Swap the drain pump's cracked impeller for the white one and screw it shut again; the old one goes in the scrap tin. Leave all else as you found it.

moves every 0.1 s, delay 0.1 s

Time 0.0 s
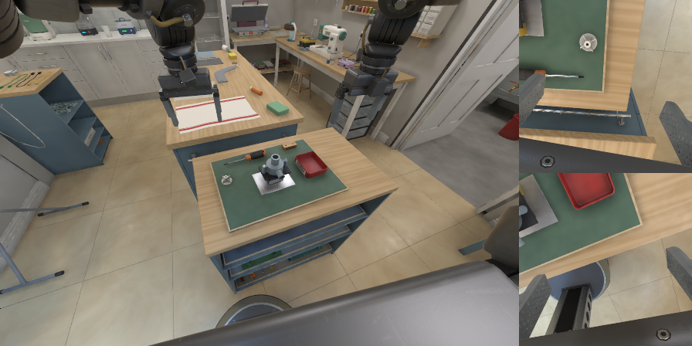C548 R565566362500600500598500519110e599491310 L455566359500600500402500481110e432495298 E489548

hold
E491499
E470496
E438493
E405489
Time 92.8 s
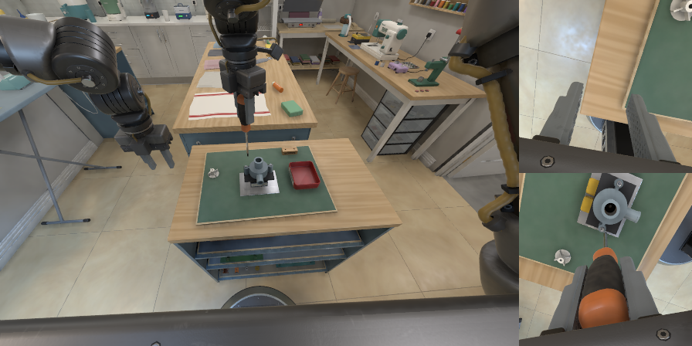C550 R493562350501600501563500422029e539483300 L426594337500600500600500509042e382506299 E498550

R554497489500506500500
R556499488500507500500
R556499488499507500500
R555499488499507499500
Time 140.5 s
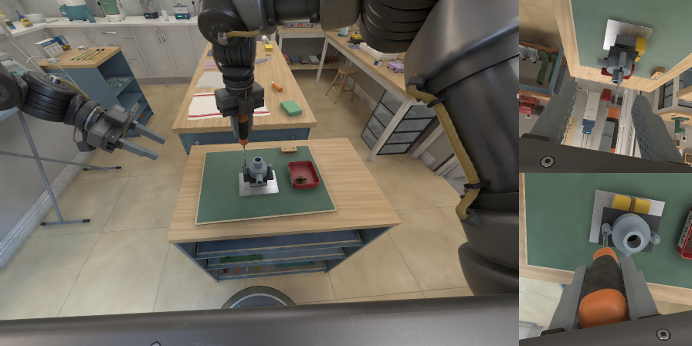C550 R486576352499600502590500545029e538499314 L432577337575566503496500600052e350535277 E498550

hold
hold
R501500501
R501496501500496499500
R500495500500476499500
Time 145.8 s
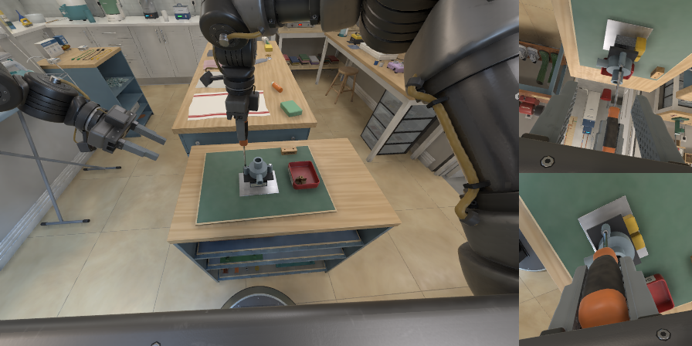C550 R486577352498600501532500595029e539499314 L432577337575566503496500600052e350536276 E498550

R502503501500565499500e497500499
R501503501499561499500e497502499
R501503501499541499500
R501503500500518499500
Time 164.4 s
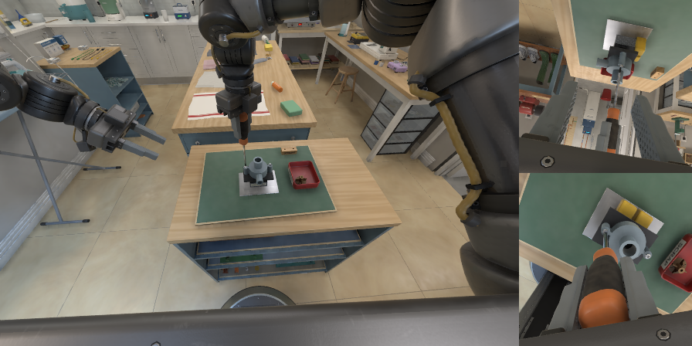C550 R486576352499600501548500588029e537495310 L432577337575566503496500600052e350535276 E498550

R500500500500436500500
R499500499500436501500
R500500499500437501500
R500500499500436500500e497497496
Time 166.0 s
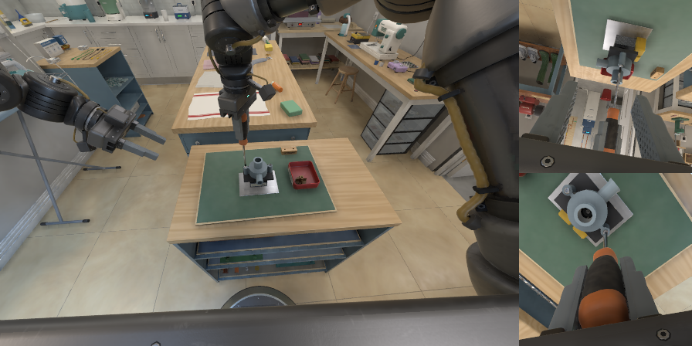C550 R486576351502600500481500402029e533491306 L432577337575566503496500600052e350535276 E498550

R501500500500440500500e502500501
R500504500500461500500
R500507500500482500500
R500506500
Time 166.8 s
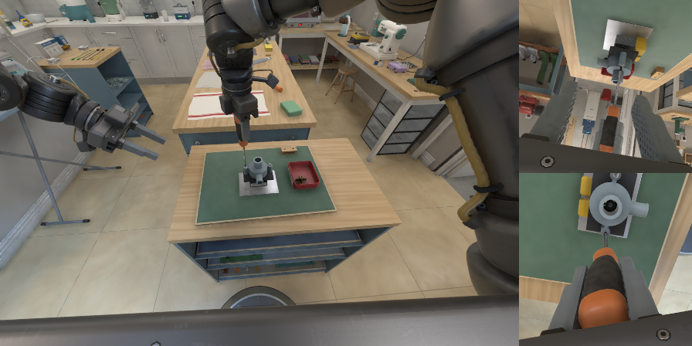C550 R486577351501600501548501412029e534492307 L432577337575566503496500600052e350536276 E498550

R500504499499549500500
R499504499499563500500
R499504500499564500500
R499504500499565501500
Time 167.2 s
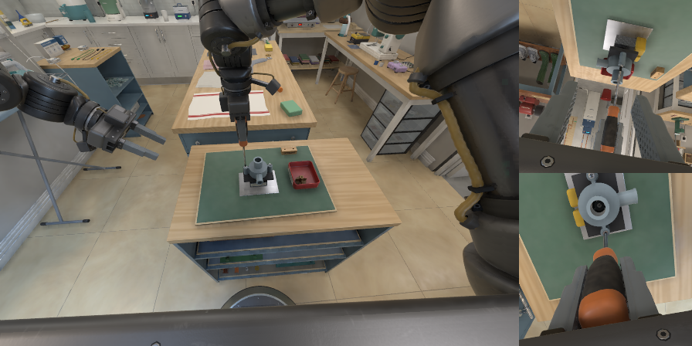C550 R486577351502600500489500401029e534496310 L432577337575566503496500600052e350536276 E498550

R500504500500565501500
R500504501500565501500e505509508
R500504501500565501500e504505505
R500504501500565500500e503502503
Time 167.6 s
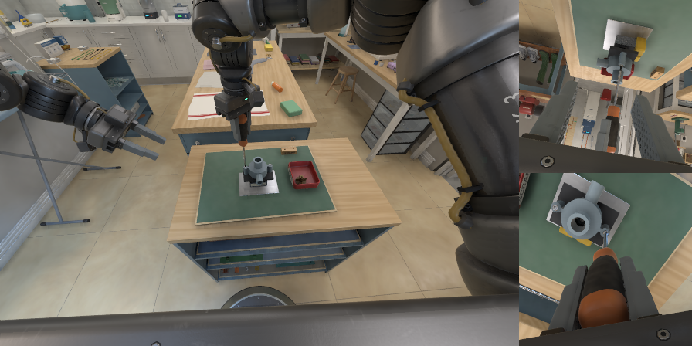C550 R486577351501600498418500443029e535499313 L432577337575566503496500600052e350536276 E498550

R500504501500566500500e503502503
R500504502500566500500e504502503
R500504502500565500500e503502502
R501504502500565500500e504501502
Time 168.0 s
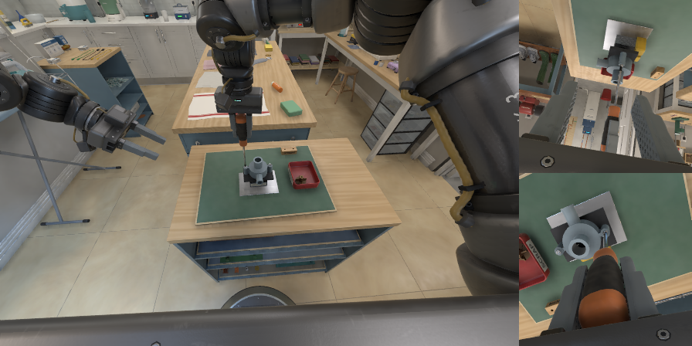C550 R486577351499600498403500526029e537500313 L432577337575566503496500600052e350536277 E498550

R501504501500565500500e504502503
R501504501500565499500e504502503
R501504501500565499500e502501501
R502504501500566499500e502501501
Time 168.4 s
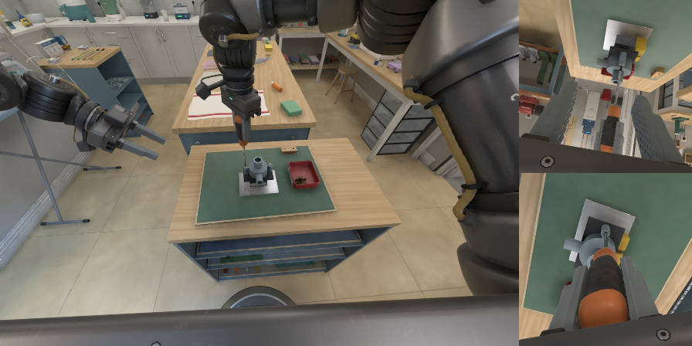C550 R486577352498600499457500590029e538500314 L432577337575566503496500600052e350536276 E498550

R502504501500564499500e501502501
R502504501500550499500e500500500
R501500501500500500500e500500500
hold
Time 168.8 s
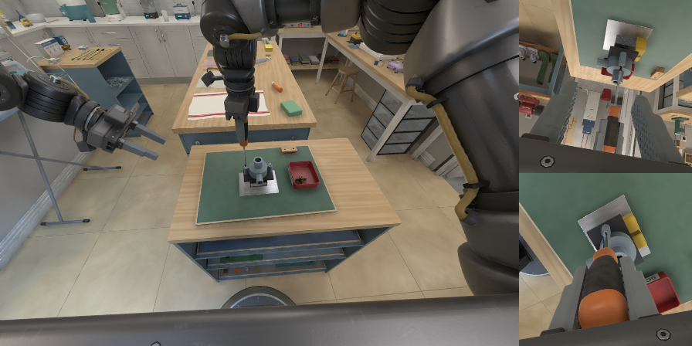C550 R486577352498600501525500597029e539499314 L432577337575566503496500600052e350536276 E498550

hold
hold
R500500500
hold
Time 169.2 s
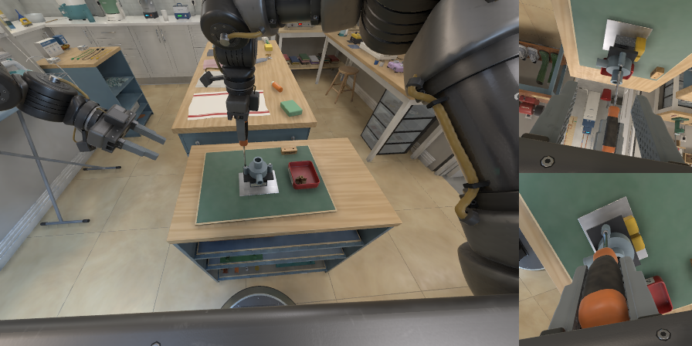C550 R486577352497600500508500600029e539500314 L432577337575566503496500600052e350535276 E498550

R500500500500502500500
R500500500501504499500
R500498500501504499500
R500495500
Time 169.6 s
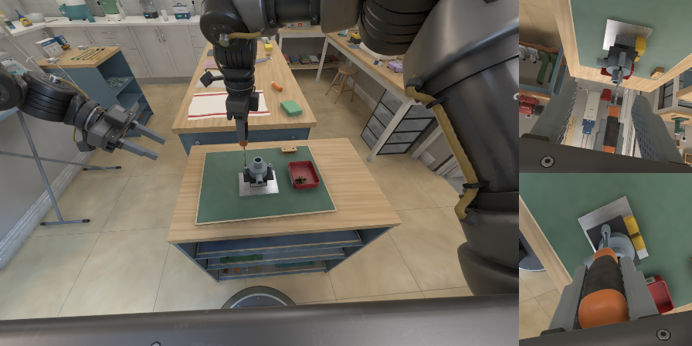C550 R486577351498600501511500599029e538500314 L432577337575566503496500600052e350535276 E498550

R500492500
R500490500
R500489500500486500500e498488491
R500488499500463500500e497483487
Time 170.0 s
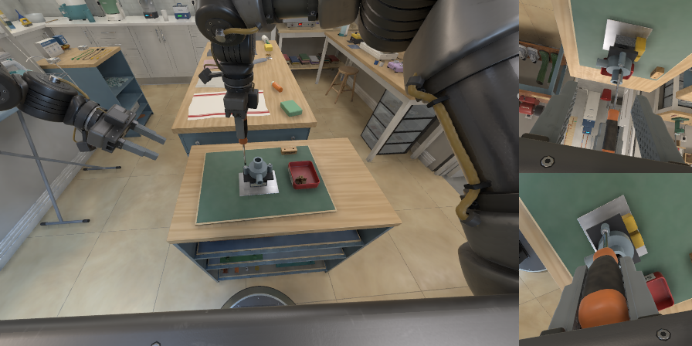C550 R486574352498600501512499599029e537497312 L432577337575566503496500600052e350535276 E498550

R500487498500445500500e496481485
R501485499500439500500e495482483
R505484500500439500500e498481483
R511485500500438500500e503481484
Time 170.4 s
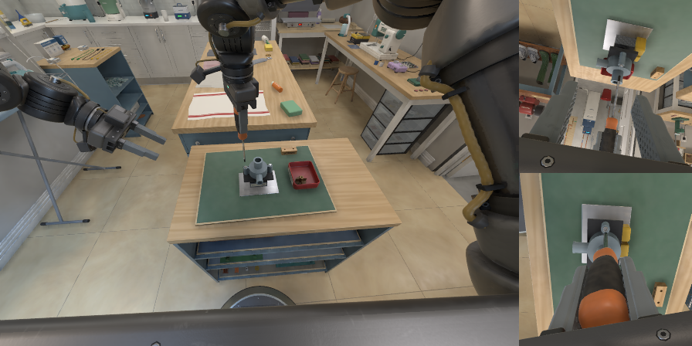C550 R486569351498600500444499583029e536490305 L432577337575566503496500600052e350536276 E498550

R517489501500438500500
R522494501500439501500e514487493
R525498502500438501500e517493499
R526500502500438500500e518496502
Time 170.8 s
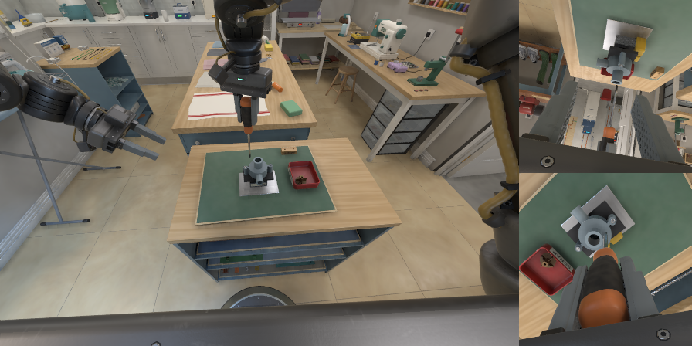C550 R493565352499600498401499513029e541485302 L432577337575566503496500600052e350536276 E498550

R525500502500439500500e516496501
R525499502500438500500e516495501
R524501501500438500500e516497501
R522503502500438500500e516500504
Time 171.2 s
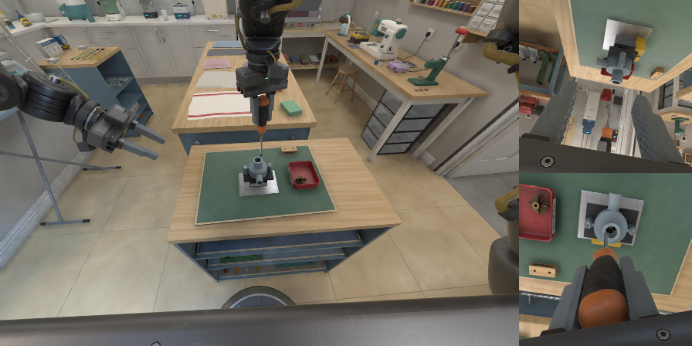C550 R502565352500600498423499436029e547483303 L432577337575566503496500600052e350536276 E498550

R517507501500438500500e512502505
R509510501500438500500e508504506
R504511501500438500500e504505506
R501509501500438500500e502505505
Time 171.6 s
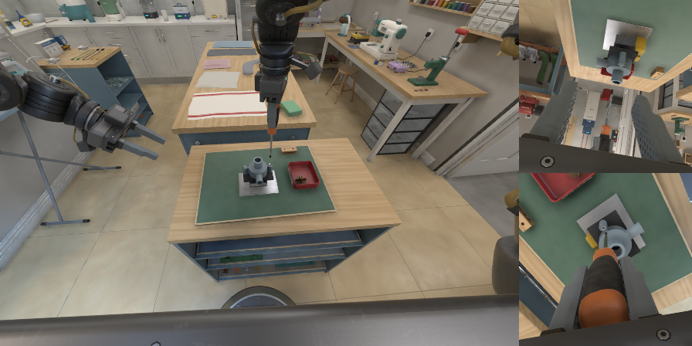C550 R508569353502600499496499400029e551484305 L432577337575566503496500600052e350535276 E498550

R500506500500452500500e502504504
R500502499500475500500
hold
hold
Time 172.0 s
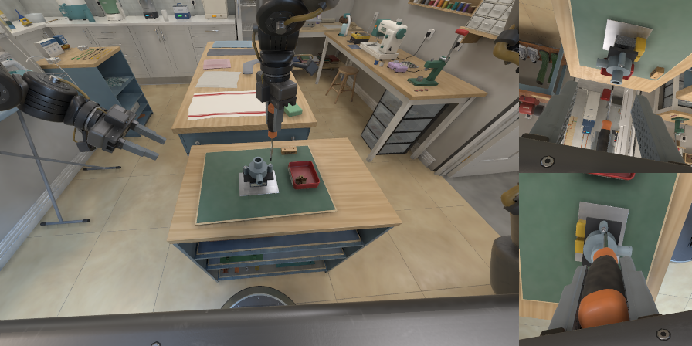C550 R508571353502600500548499412029e551485306 L432577337575566503496500600052e350535276 E498550

R500500500500500500500
hold
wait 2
R500503500501500500500
R500506501
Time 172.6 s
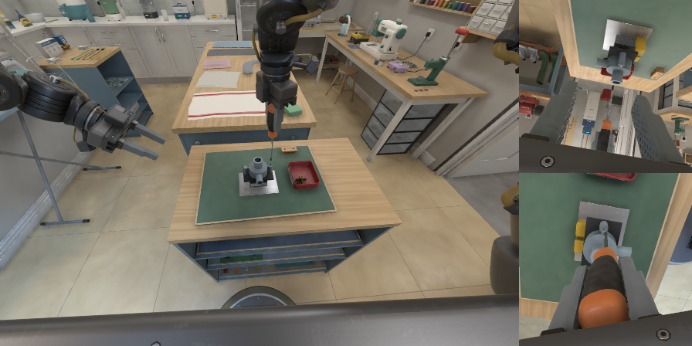C550 R508571353502600500548499412029e551485306 L432577337575566503496500600052e350535276 E498550

R501508501
R501509500
R501509500
R500508500
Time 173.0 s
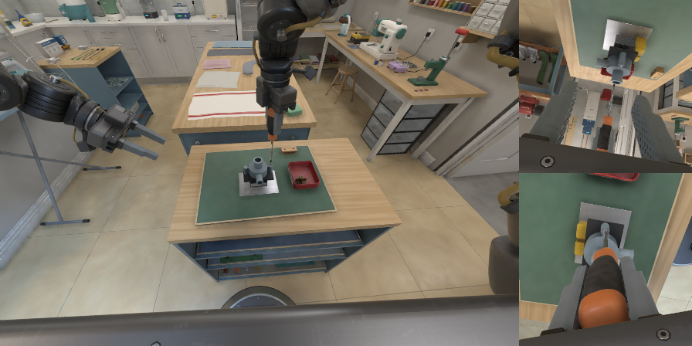C550 R508575353502600501548500412029e552487307 L432577337575566503496500600052e350535276 E498550

R500507500
R500506499
R501505499
hold
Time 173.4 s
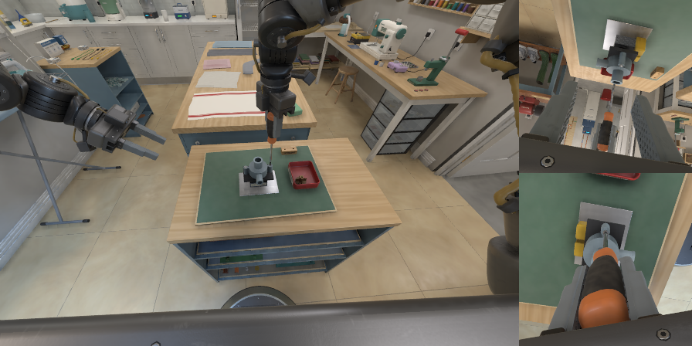C550 R508576354502600501548500412029e553488308 L432577337575566503496500600052e350536276 E498550

hold
hold
R501503500499524500500
R500503500499548500500
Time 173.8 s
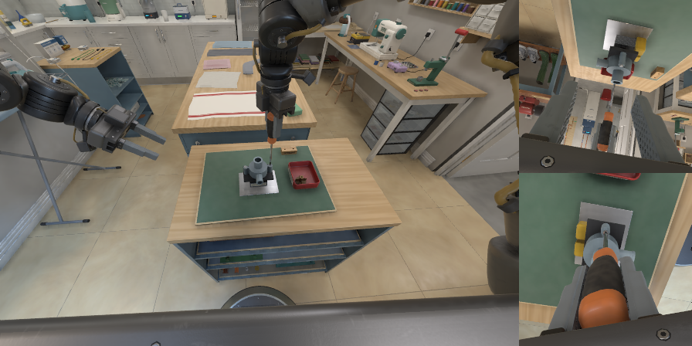C550 R508576354502600501540500408029e553488309 L432577337575566503496500600052e350536276 E498550

R500503500499562500500
R500503499500564500500
R500503499500565500500
R500504500500565500500
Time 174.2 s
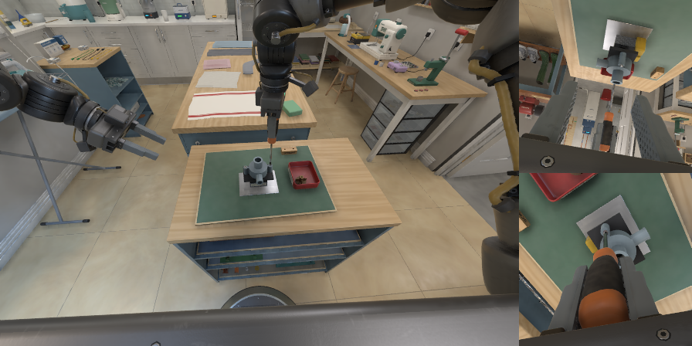C550 R508576353502600500458501409029e555493313 L432577337575566503496500600052e350536276 E498550

R500504500499565500500e504510508
R500504500499565500500e504507505
R500504500500564500500e503504503
R500503500500565500500e503505503
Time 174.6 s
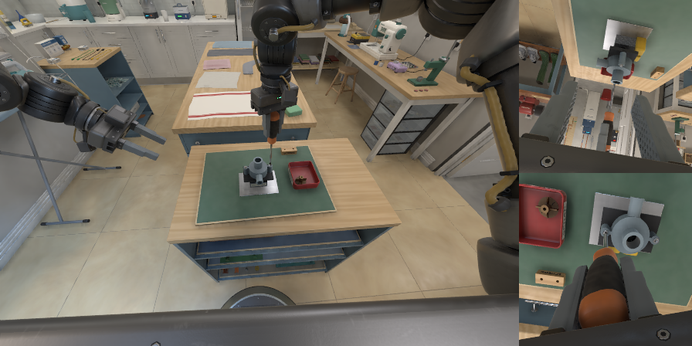C550 R508576353500600498404500473029e556496315 L432577337575566503496500600052e350536276 E498550

R500503501499564500500e503504503
R500504501499564500500e503502501
R500503501499565500500e504502502
R500503501500565500500e504502502
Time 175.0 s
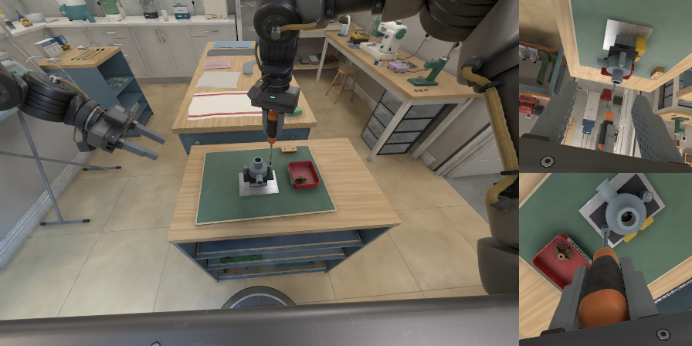C550 R508576354499600499417500556029e558496316 L432577337575566503496500600052e350536276 E498550

R500503501500565500500e504503502
R500504501500565500500e503503502
R501503501500564500500e502501501
R501503501500564500500e502501501
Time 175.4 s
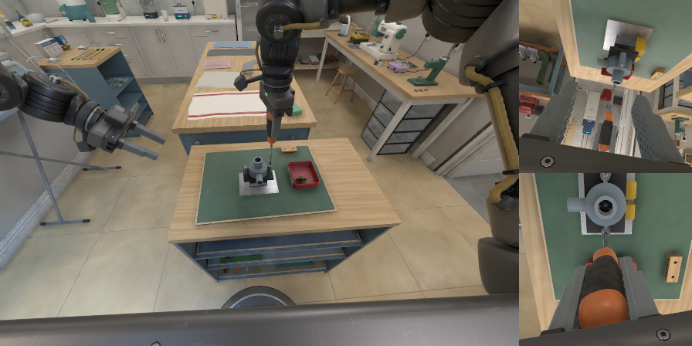C550 R508576354498600500488500599029e559497316 L432577337575566503496500600052e350536276 E498550

R501503501500565500500e501500500
R501504501500565500500e499500500
R501503501500565500500e499501501
R501503501500560500500e499503502
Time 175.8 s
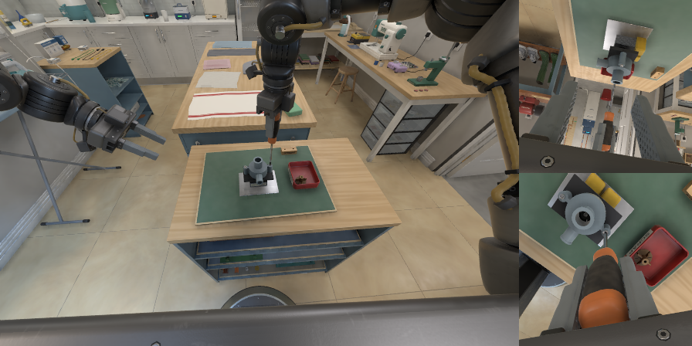C550 R508576354498600502568500573029e559496316 L432577337575566503496500600052e350536277 E498550

R501503501500541500500
hold
hold
hold
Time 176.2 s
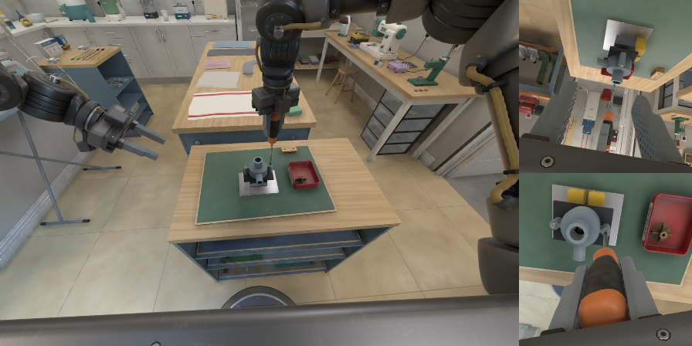C550 R508576354499600502590500544029e559497316 L432577337575566503496500600052e350536276 E498550

R500499500
R500496500500497500500
R500495501500477500500e496491494
R500497500500454500500e495488492
R499498499500440500500
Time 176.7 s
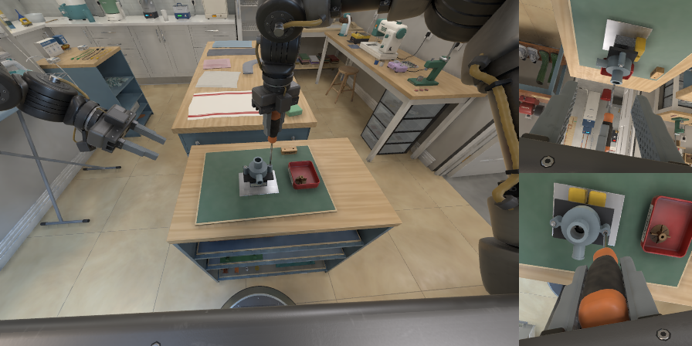C550 R508575354498600502579500561029e558494314 L432577337575566503496500600052e350535276 E498550

R499499499500437500500
R500500500500436500500e494488490
R500500500500436500500
R500499499501437500500
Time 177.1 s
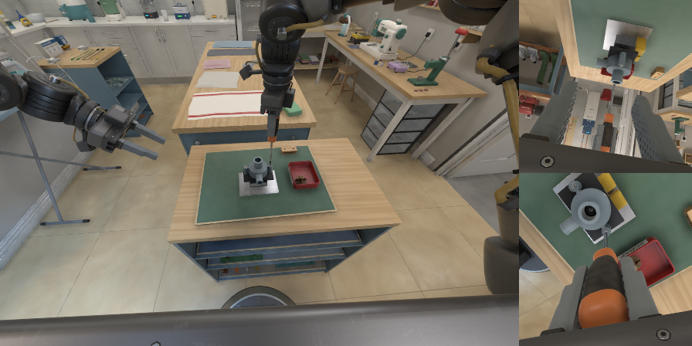C550 R508575354498600500506500600029e556490310 L432577337575566503496500600052e350535276 E498550

R499499498501436500500
R500499498500436500500e494494495
R500500499500436500500e495499499
R501500500500437500500e497501501
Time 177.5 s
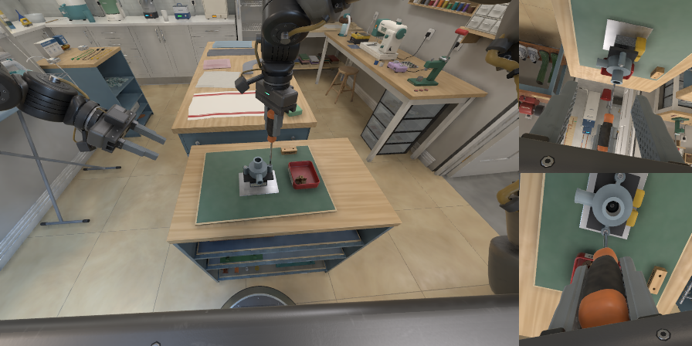C550 R507575354499600499428500570029e553488309 L432577337575566503496500600052e350536276 E498550

R501500500500436500500e497501500
R501499499500436500500e497500500
R500500499500436500500e497500500
R500500499500436500500e497499499
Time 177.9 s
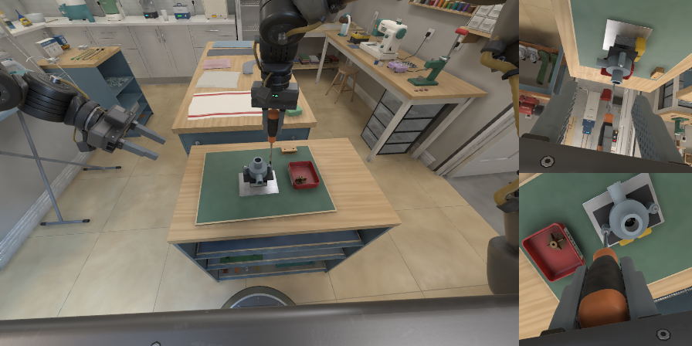C550 R508575353500600498400500490029e552488308 L432577337575566503496500600052e350535276 E498550

R501500500500437500500e498500499
R501499500500436500500e500500499
R501499500500436500500e499499499
R501500500500436500500e499498498
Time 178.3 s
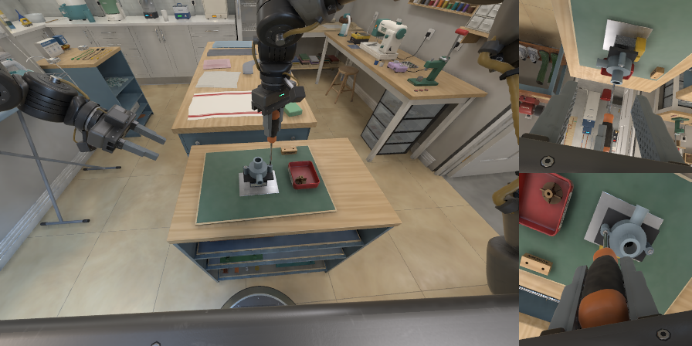C550 R508575353502600499443500418029e552488308 L432577337575566503496500600052e350535276 E498550

R501500500500436500500e500498499
R501500500500436500500e502500500
R501500500500440500500
R501504500499460500500
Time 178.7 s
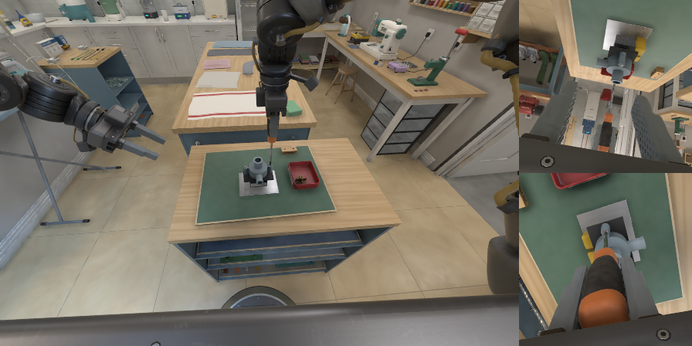C550 R508575353502600501525500403029e552487308 L432577337575566503496500600052e350536276 E498550

R500506500
R500506500500496500500
hold
hold
